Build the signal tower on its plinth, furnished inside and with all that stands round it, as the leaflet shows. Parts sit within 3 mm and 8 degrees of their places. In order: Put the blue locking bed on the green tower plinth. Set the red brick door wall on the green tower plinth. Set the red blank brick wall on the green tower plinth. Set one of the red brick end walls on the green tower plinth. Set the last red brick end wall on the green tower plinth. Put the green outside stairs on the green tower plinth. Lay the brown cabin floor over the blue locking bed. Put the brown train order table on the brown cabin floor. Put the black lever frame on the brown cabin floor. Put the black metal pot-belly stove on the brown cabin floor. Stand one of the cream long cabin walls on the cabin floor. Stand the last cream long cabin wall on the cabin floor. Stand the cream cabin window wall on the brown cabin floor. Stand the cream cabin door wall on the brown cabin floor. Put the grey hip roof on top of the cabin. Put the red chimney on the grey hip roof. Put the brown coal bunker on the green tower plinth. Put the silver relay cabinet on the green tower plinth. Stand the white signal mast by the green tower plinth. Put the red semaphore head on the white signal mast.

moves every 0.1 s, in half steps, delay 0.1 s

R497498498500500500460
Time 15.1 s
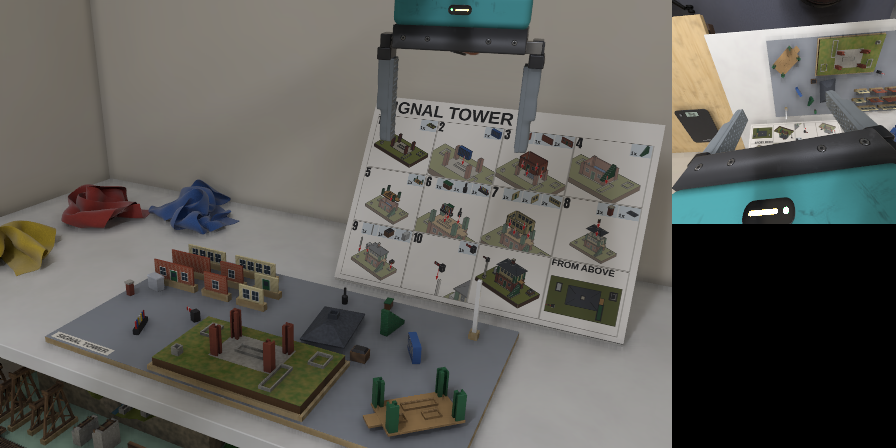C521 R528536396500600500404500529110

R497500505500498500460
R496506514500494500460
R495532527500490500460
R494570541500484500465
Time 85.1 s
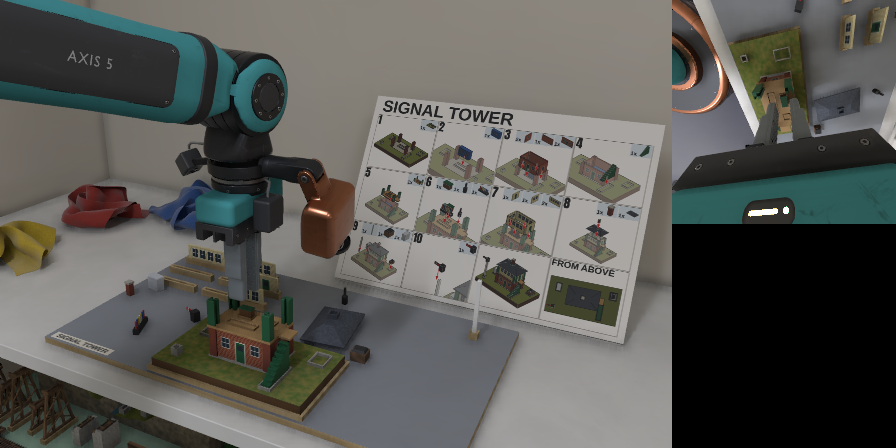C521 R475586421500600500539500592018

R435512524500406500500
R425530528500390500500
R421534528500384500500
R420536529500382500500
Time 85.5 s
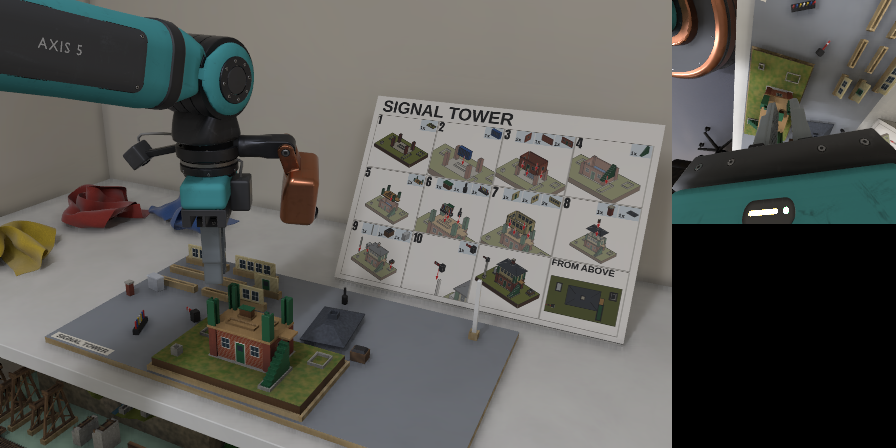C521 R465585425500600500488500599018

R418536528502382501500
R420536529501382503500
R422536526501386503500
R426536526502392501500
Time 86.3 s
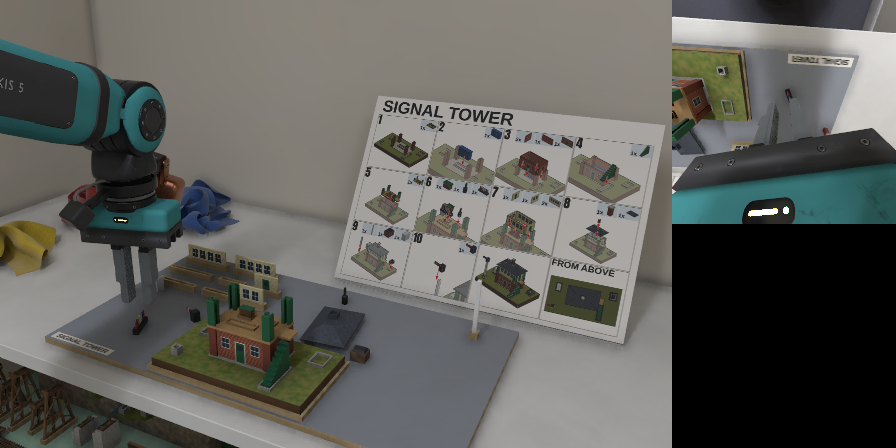C521 R439599434501600500401501513018

hold
hold
hold
hold
hold
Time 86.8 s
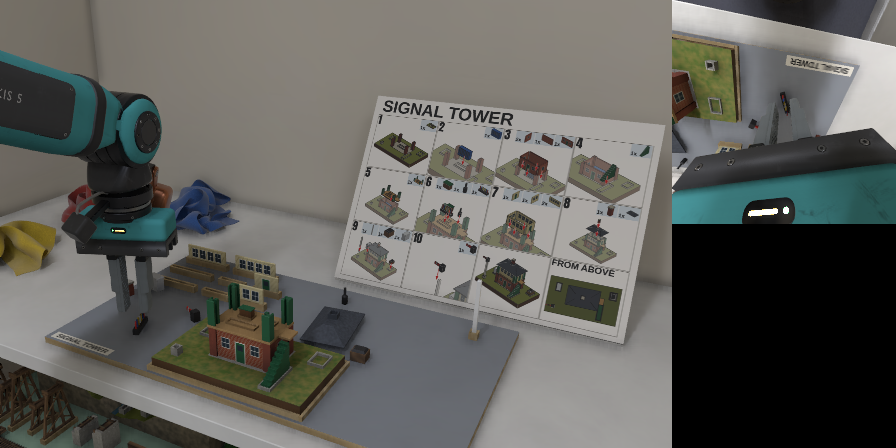C521 R438601435500600501400500507018

hold
R500512493
R498526487
R498536487
R498534492500498500500
R499524497
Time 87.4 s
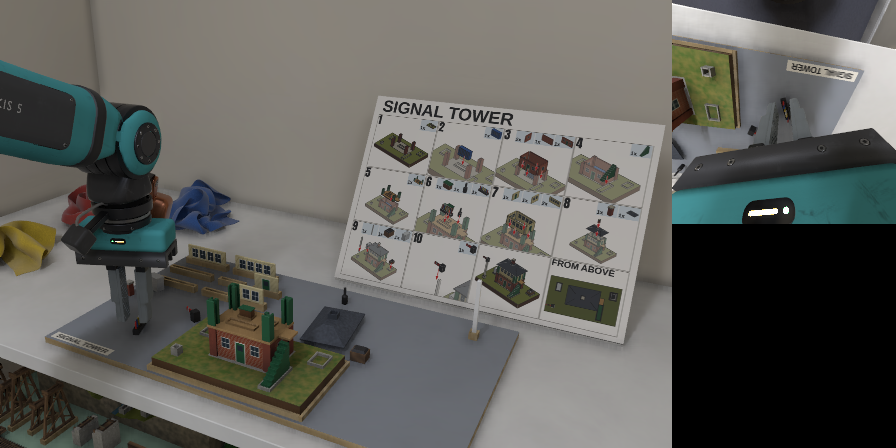C521 R438605433500600500400500507018

hold
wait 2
R499498497500500500482
hold
hold
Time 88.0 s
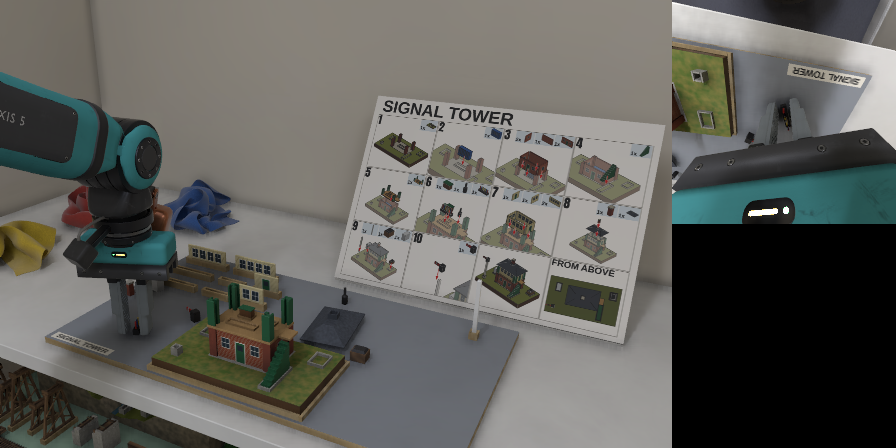C521 R438608433500600500400500506018

hold
hold
hold
hold
hold
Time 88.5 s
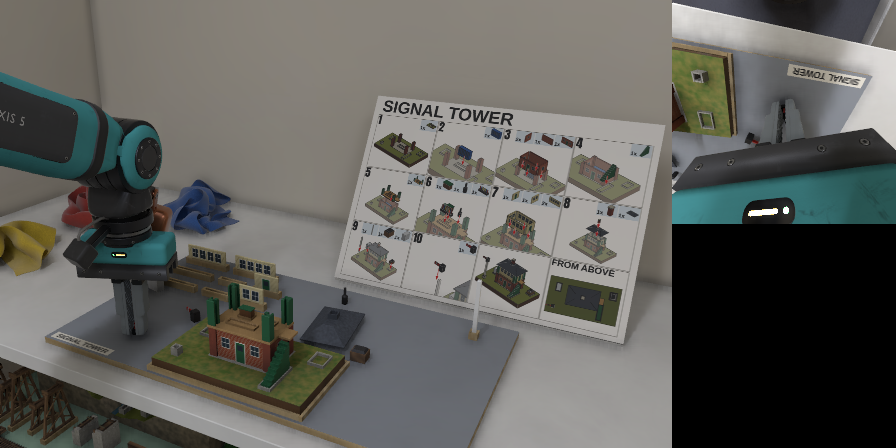C521 R438608433500600500400500506007

R500494500
R501474498
R504450498500498500500
R518420490500486500500
R535402481500470500500
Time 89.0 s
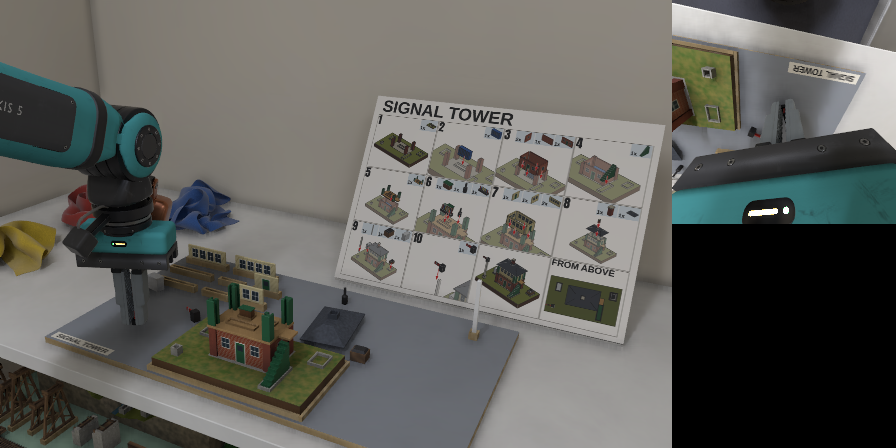C521 R439603433500600500400500505007

R567410465500444500500
R593428453500420500500
R613446443498406499500
R618450442498402499500
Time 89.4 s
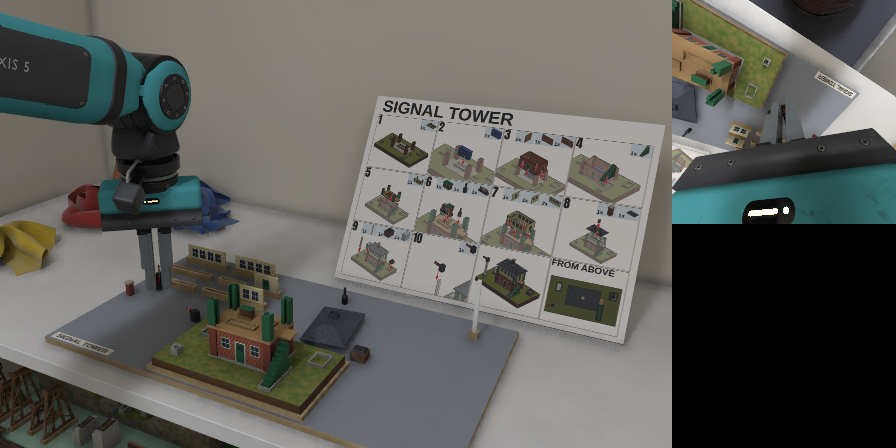C521 R451589427499600501405500468007

R615452443498404499500
R609456446498408499500
R591488456499424497500
R567528465499444497500
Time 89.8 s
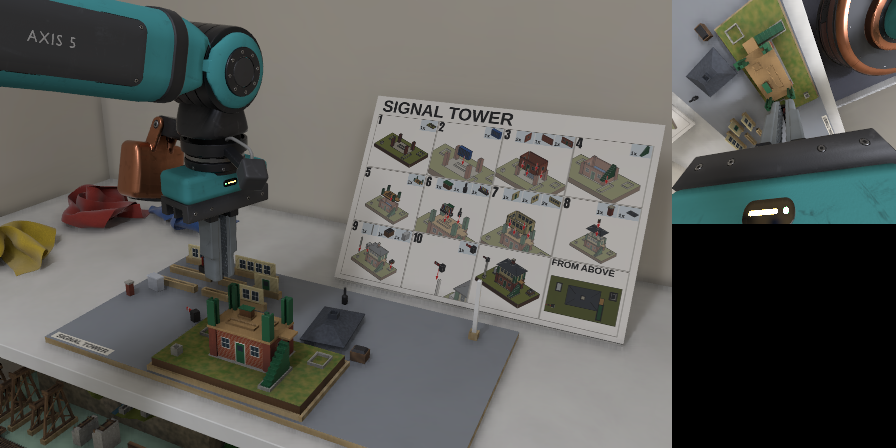C521 R471580417499600501439500421007

R540556480499468497500
R518560490498484499500
R505540496
R499520497
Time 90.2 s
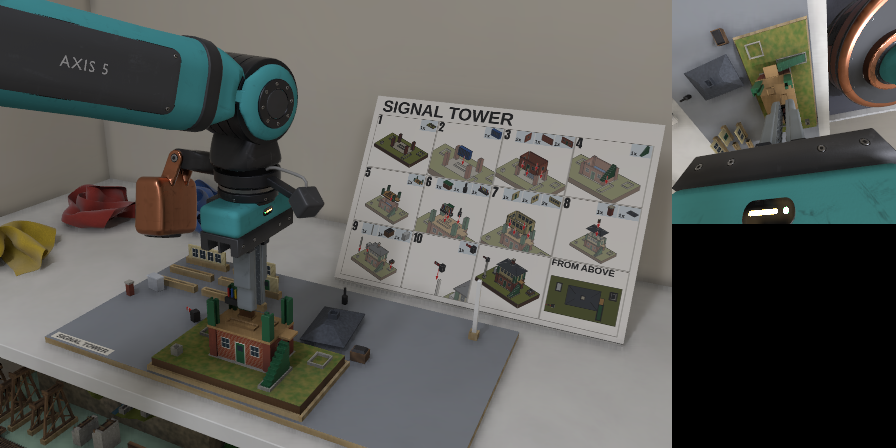C521 R478590414500600500456500410007

hold
hold
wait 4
R501506498
R501512498
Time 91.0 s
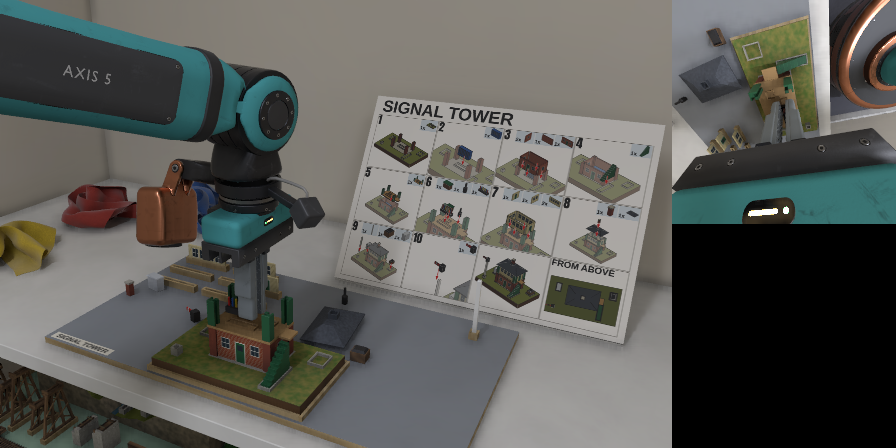C521 R478591414500600500456500410007

R501516498
R498514499
R498510499
hold
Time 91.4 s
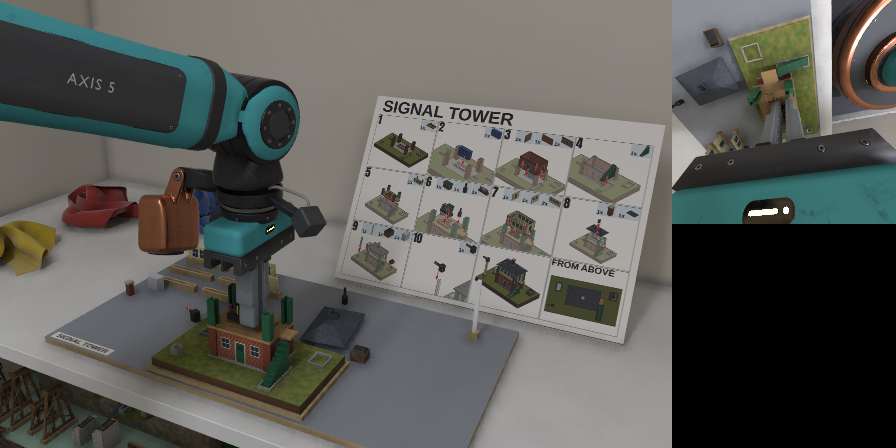C521 R479593414500600500456500410007

hold
hold
R499498497500500500515
R499498497500500500505
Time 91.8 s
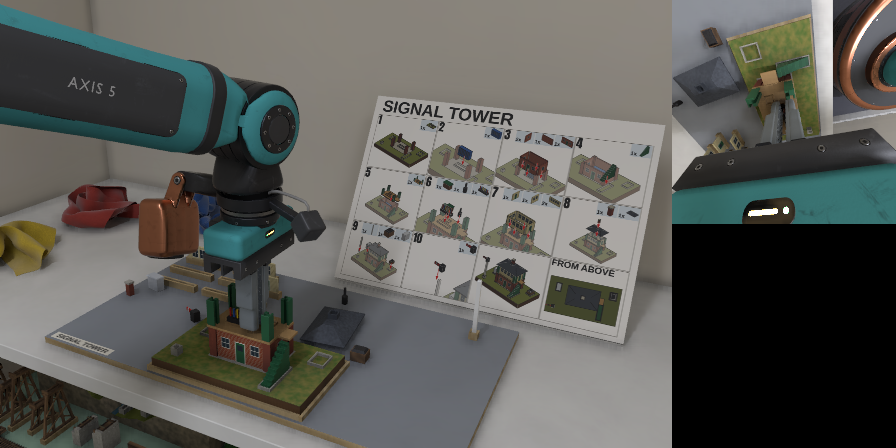C521 R479594414500600500456500410007

hold
R498498499
R498486499
R500462500
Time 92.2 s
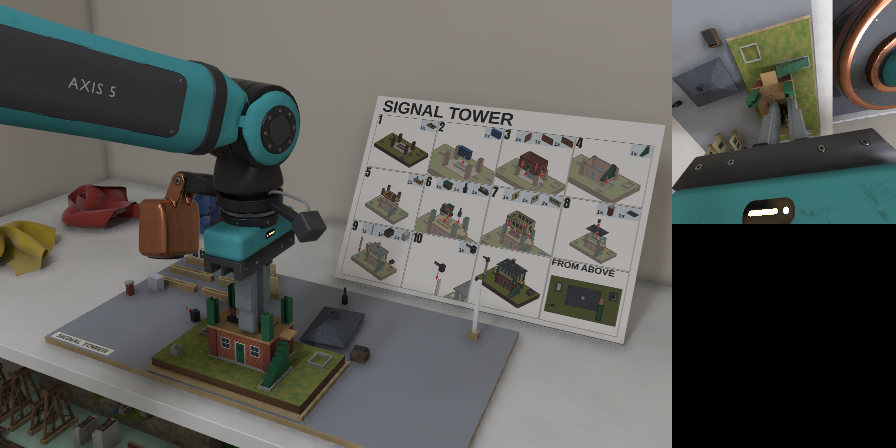C521 R479594414500600500456500410012

R508442514501498498500
R521436538501494498500
R540458570500488500500
R559494600500482500500
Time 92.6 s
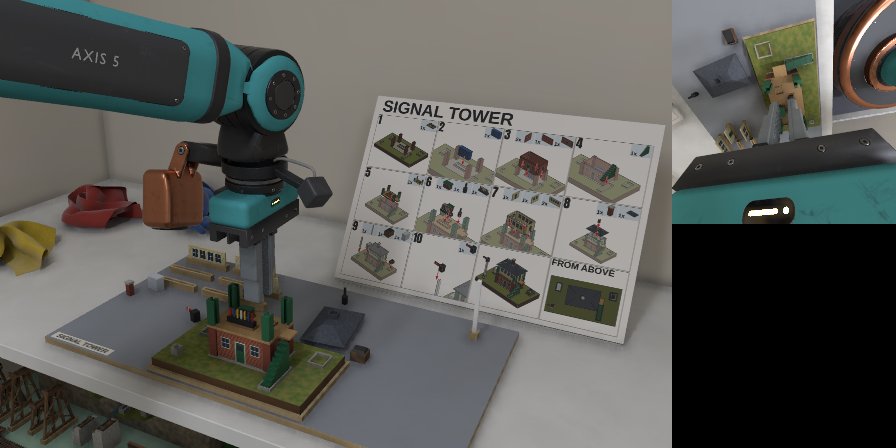C521 R481585418500600500458500409012

R571526619500478500500
R575544628500478500500
R571550623500478500500
R568552617500480500500
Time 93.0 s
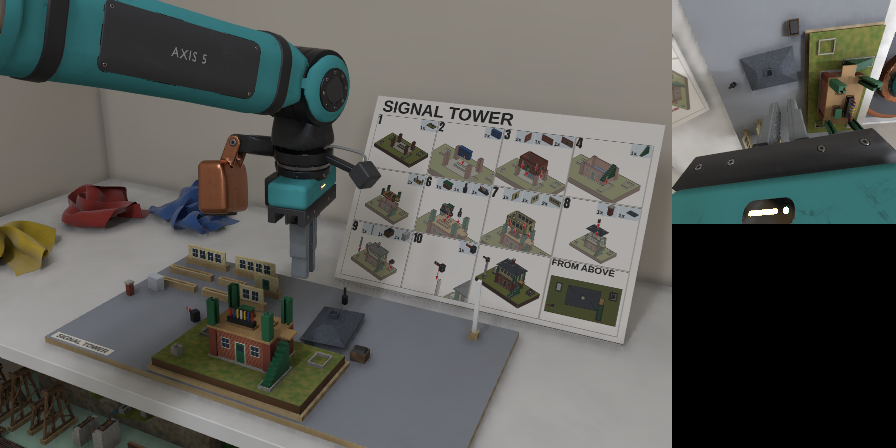C521 R494589439500600500470499405012

R557550596501482498500
R540544570501488498500
R521532538503492499500
R507516516
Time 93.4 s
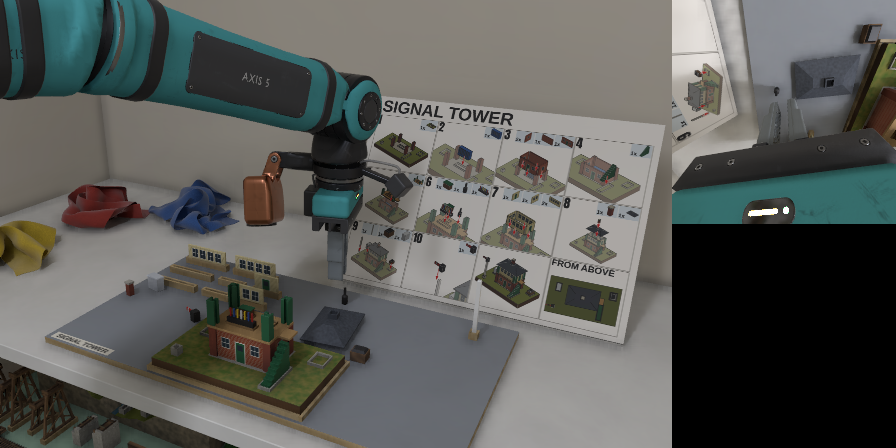C521 R503599455500600499479499402012

hold
R498496499501500498500
hold
hold
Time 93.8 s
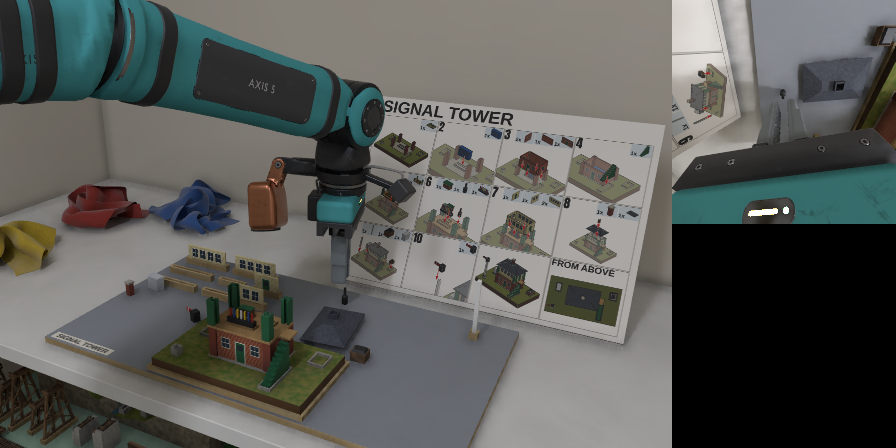C521 R504600457500600500481500402012

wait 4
R503510499500500500509
R508522498
R508538498
R504544498
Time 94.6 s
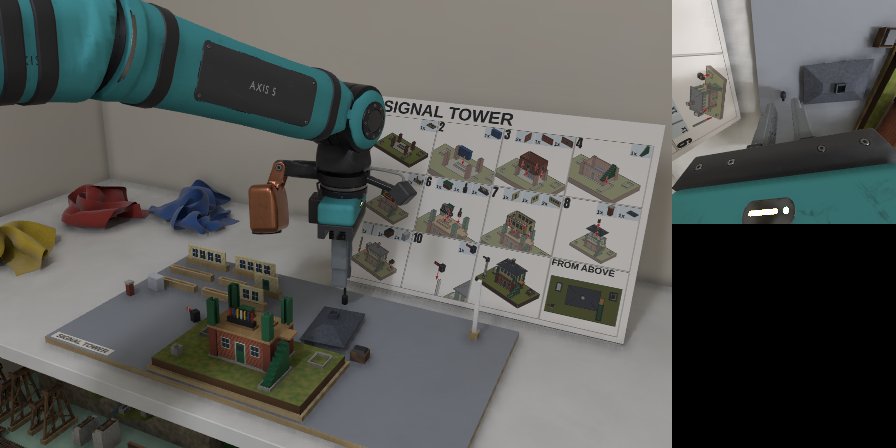C521 R505602457500600500480500402021

R501532498
hold
R498500499
hold
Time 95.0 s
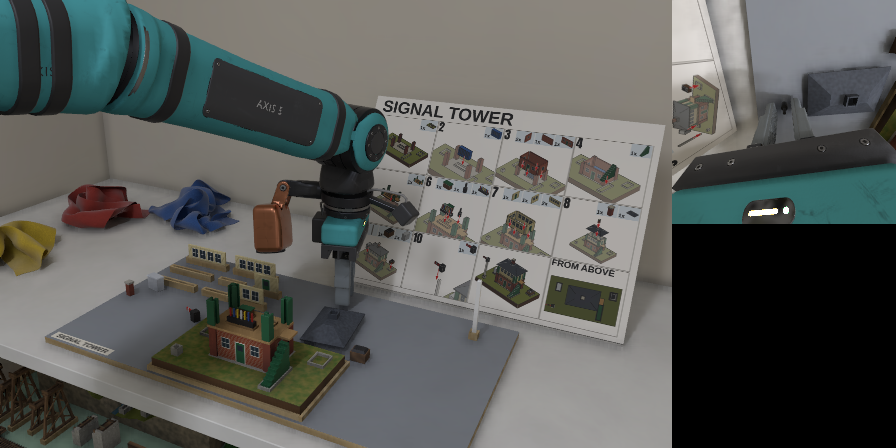C521 R506608456500600500480500402021

R498498499
R498498499500500500479
hold
hold
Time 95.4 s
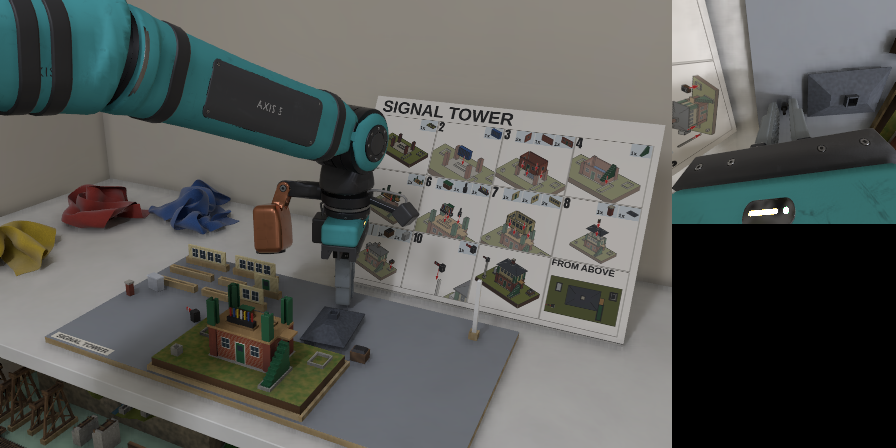C521 R506608456500600500480500402008

hold
R498494499
R498474496
R494450490500498500500
R480428467500488500500
